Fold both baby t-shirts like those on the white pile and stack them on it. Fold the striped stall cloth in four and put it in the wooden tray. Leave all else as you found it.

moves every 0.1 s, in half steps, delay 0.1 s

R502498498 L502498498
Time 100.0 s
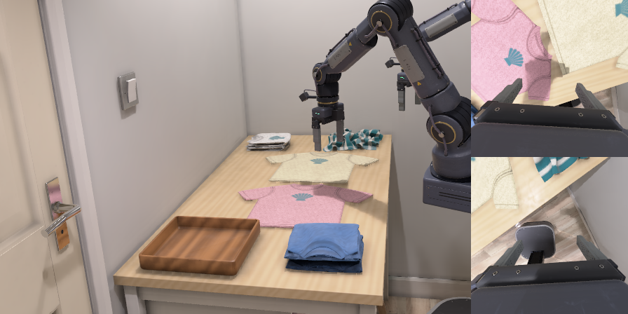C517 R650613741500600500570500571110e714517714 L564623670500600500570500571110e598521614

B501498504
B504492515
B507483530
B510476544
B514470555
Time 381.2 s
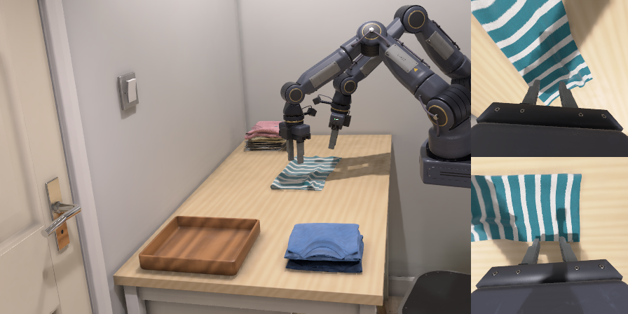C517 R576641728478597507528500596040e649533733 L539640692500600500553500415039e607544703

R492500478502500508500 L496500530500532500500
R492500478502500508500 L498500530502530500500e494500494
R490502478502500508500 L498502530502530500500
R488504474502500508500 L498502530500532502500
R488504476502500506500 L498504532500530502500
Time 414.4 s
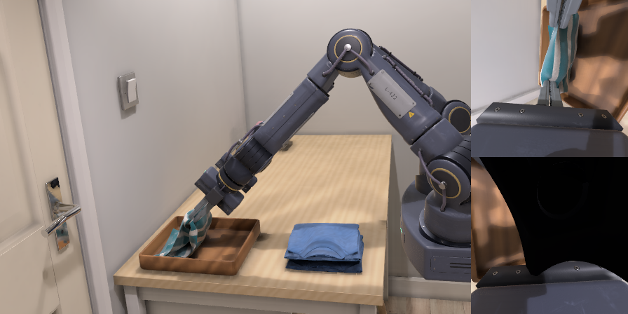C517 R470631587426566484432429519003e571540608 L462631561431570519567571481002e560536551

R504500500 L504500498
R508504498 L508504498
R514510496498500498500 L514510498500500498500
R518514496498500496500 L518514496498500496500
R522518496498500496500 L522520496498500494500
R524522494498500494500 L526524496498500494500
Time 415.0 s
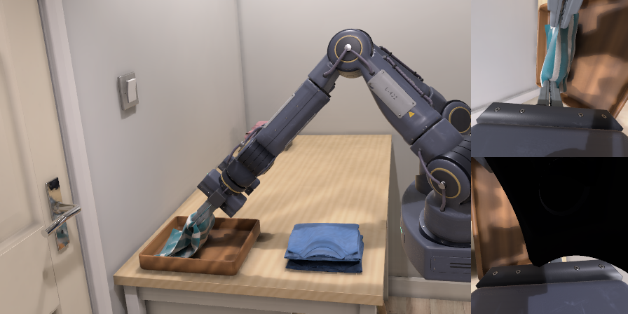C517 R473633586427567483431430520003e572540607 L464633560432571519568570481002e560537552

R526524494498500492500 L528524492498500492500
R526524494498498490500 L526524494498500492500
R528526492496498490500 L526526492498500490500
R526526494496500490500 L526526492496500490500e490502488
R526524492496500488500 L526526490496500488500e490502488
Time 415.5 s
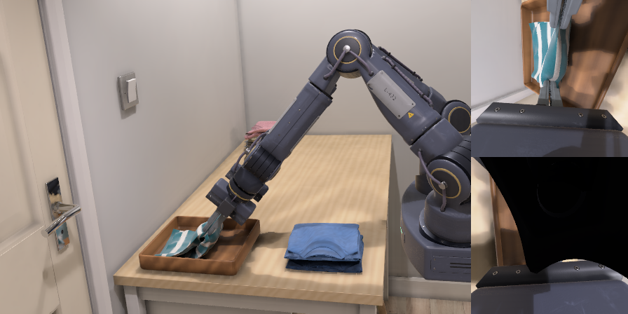C517 R479640585433571481426436521003e571540609 L470640559438577517574564479002e559537551

R526526492496500486500 L528528494496500486500e492506498
R526526494496500484500 L528526494496500484500
R526524494496500484500 L528526492496500484500
R524520494496500486500 L524522494496500484500
R522516494496500486500 L520516494496500486500
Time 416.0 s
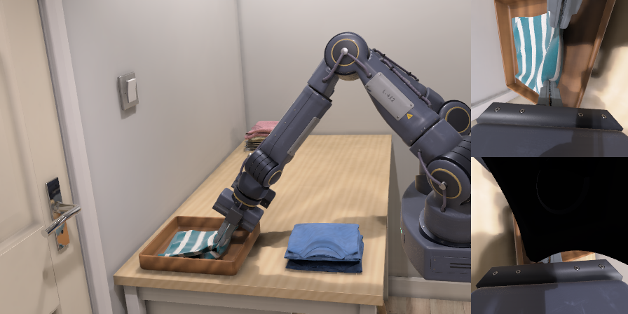C517 R486647583443579478418447524003e569543616 L477648557449585514581553477002e559539553

R516510496496500490500 L516510496496500490500
R510504498498500494500 L510506496498500494500
hold
L504500498
R502500500
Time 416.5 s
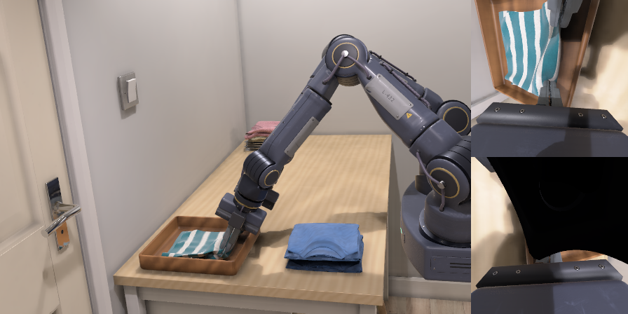C517 R489650582449583476415454525003e568545621 L480650556456589512585546476002e560542559

hold
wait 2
L502498500500500500510
R502498498500500498507 L502498500500500498508
R504498498 L504498500
R504498498500498498513 L504498500498500498514
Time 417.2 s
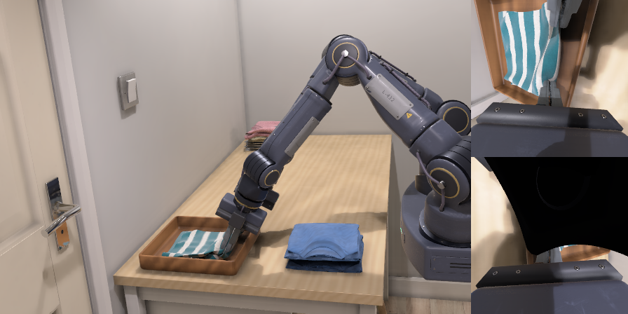C517 R489650582450583477414455525003e568546622 L480650556456589512586545476002e560542559

R504496498500498498500 L504498498498500498500
R504496500498500496517 L504498500500500498510
L504496498500500498500
R504496498 L504496498500500498512
hold
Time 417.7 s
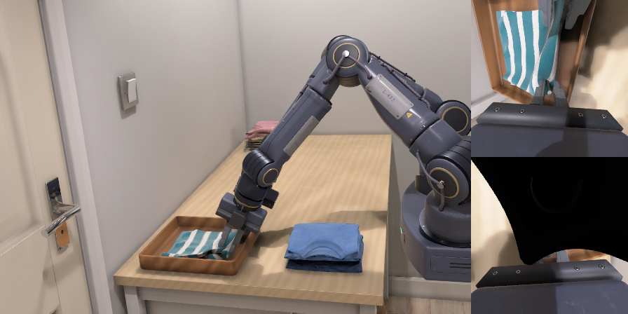C517 R490649582452584475413457525020e568546624 L481650556458590512587543475021e561543561

hold
hold
hold
R504496500500500498500 L502494500
R506492500500500498504 L504490498
R506486500 L508486498498500498500
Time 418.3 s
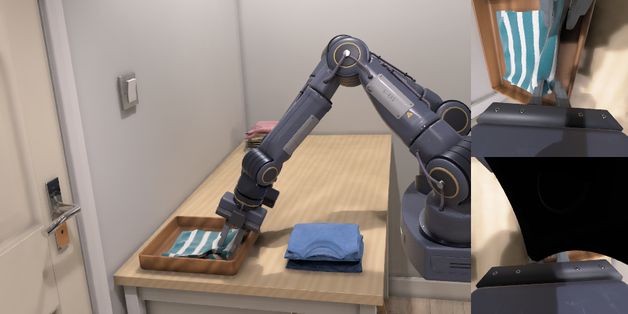C517 R490649581453585476413458525020e568546624 L481650556459590512587543475022e561542561

R508480496500500498500 L510480496
R510474496500500496500 L510474498498500498500
R512472498500500496500 L512472496500500496500
R512470498498500496500 L512470498500500494500
R510468498498500496500 L510470496498500494500
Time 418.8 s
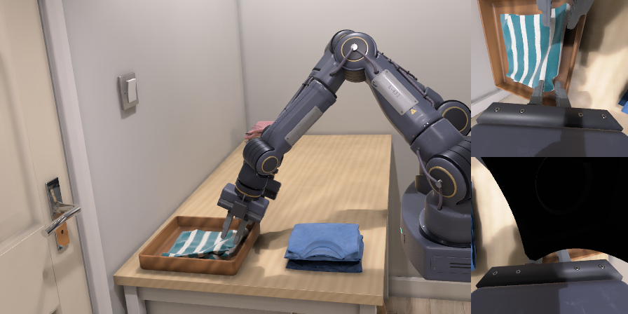C517 R492643581455586475412461525024e570543626 L484644555461592511588540475022e565540562

R506470500498500494500 L506470498498500496500
R504468498 L504468500498500496500
R502468498498500496500 L502468500498500494500
R502468500498500494500 L500468500498500494500
R498468502498500492500 L498470500498500494500
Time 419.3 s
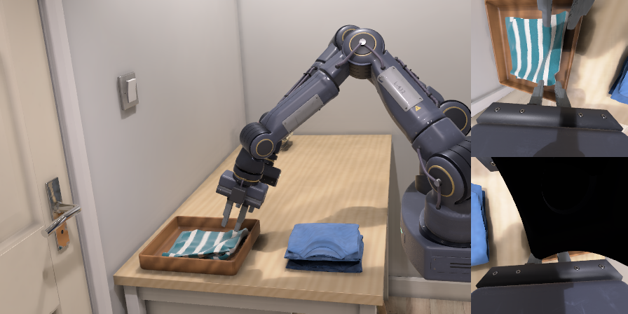C517 R493635581459587474410465526024e574541630 L484635554466594509590535474022e569539564

R498470500498500492500 L498470500498500494500
R498470500500500494500 L498470500498500494500
R496470500498500494500 L496470502498500494500
R494472500498500494500 L494472502498500494500
R494478502498500494500 L494478502500500494500
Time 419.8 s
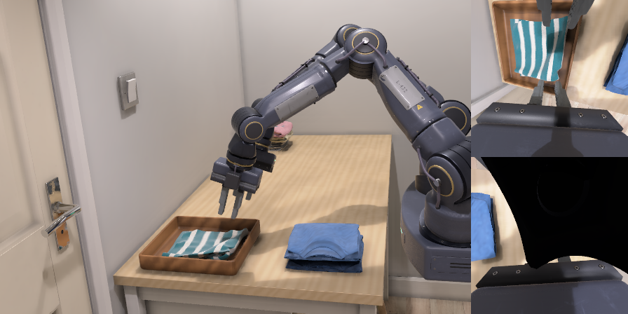C517 R492627581465589472408472526024e575540632 L483627555472596507592529474022e570539564

R496484500 L496484500500500496500
R498490502500500498500 L498490500500500498500
R500494500
hold
hold
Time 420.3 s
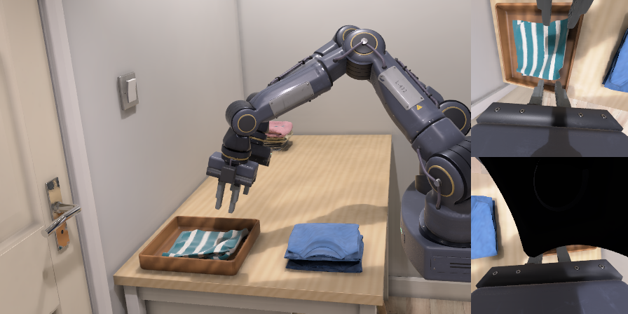C517 R491624581467590472407474526024e574541633 L482625555474596507593527473022e569539564

hold
R508496500500500500503 L508494496500500498504
R516490500502500498509 L514490492500500498511
R530482502 L526482486
R544478502504500498512 L538476480498500498521
R554472504504500496500 L546470474498500496500
